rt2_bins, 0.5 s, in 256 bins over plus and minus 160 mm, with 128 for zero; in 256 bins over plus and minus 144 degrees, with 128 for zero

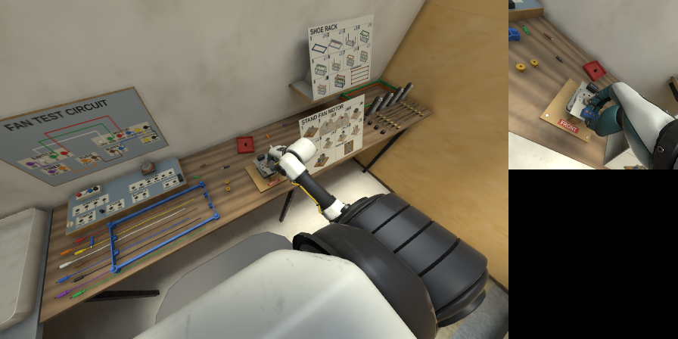R 399 -334 941, 0 -1 -100, 100 0 0, 12, tips 15 34 124, 24 60 126, 6 61 125, -10 43 56, -22 42 51. Base. Head -29 55. Camera 52 -38 1553, 50 -28 -82, -49 -87 0

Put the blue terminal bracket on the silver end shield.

0 127 128 102 128 128 128 255 128 128 128 128 128 128 128 128 128 128 128 128 128 128 128 128 128 128 128 128
